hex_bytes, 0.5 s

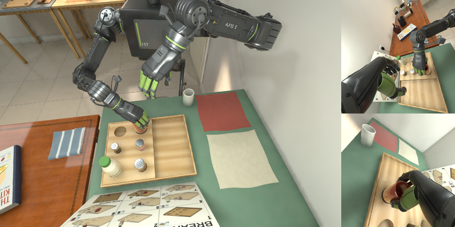R -170 606 388, 0 100 0, 97 0 -23, 50, tips 16 17 124, 22 81 125, 4 82 125, -12 75 121, -28 77 109. L -52 353 357, 0 100 0, 85 0 53, 52, tips 15 -13 124, 21 -80 126, 4 -80 125, -12 -81 122, -27 -82 109. Base. Camera 1465, -2 82 58, 100 3 0

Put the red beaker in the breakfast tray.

8087F1898800800800A2E80080080080080080080080080080080080080080080080080080080080080075B800800800800800800800800800800800800800800800800800800
